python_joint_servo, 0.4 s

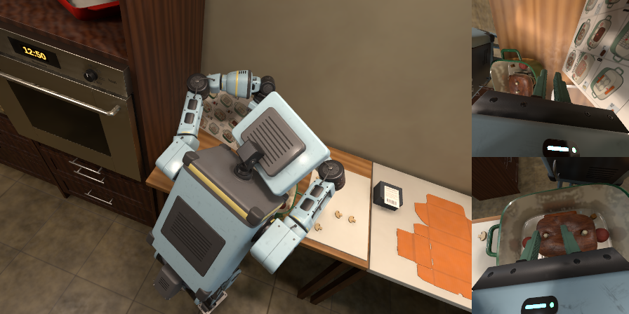R joints 137 2 -111 84 148 -105 46, 349 -20 1016, -66 -31 -69, -46 89 3, 41. L joints 147 40 -102 91 126 -110 -28, 456 237 1115, -31 5 -95, 94 16 -30, 15. Torso joints 401. Base. Camera -431 -294 2081, 54 34 -77, 67 -73 15
right.servo_j([2.392, 0.034, -1.940, 1.465, 2.580, -1.829, 0.807])
right.gripper.move(0.041)
left.servo_j([2.568, 0.692, -1.787, 1.591, 2.192, -1.925, -0.483])
left.gripper.move(0.015)
torso.move(0.401)
base.move(0.000, 0.000, 0.000)

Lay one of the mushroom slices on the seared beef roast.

right.servo_j([2.408, 0.218, -1.939, 1.459, 2.308, -1.902, 0.356])
right.gripper.move(0.064)
left.servo_j([2.571, 0.692, -1.786, 1.591, 2.193, -1.928, -0.483])
torso.move(0.400)
